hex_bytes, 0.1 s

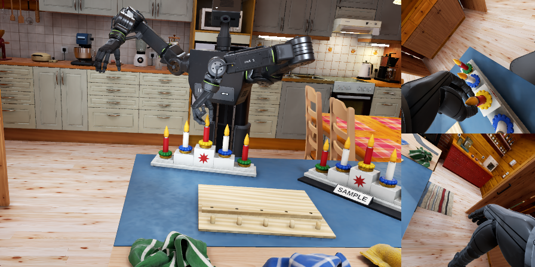R -335 144 1372, 0 100 0, -42 0 -91, 81, tips 13 -10 103, 18 89 104, 3 90 105, -11 90 102, -24 88 86. L 41 296 1256, 38 93 -2, 92 -38 -6, 13, tips 12 -25 104, 20 -51 105, 5 -50 105, -8 -34 48, -18 -34 44. Base. Camera 480, 2 26 96, 100 -7 0

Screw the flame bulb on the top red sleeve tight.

8008008008008008000008008008008008008008008008008008008008008008008087FF7F97F570DA5FFFB800800800800800800800800800800800800800800800800800800
